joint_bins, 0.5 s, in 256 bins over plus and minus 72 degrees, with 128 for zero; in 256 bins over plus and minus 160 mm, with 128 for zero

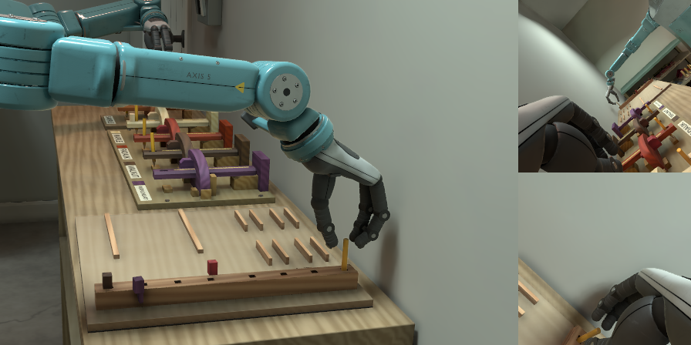R joints 100 68 -98 76 85 -44 11, 606 -484 82, 4 0 -100, 100 0 4, 19, tips 15 29 124, 24 64 125, 6 64 125. L joints 70 52 -30 47 124 -107 -84, 516 385 163, 4 -53 -85, -7 84 -53, 5, tips 16 -37 125, 21 -56 125, 4 -57 125. Torso joints 271. Base. Camera 232 -1303 424, 29 92 -28, 96 -29 4

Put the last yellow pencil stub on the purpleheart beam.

125 127 128 127 127 131 128 52 128 128 128 128 128 128 128 128 128 128 128 128 128 128 128 128 15 128 128 128 128 128 128 128 128 128 128 128 128 128
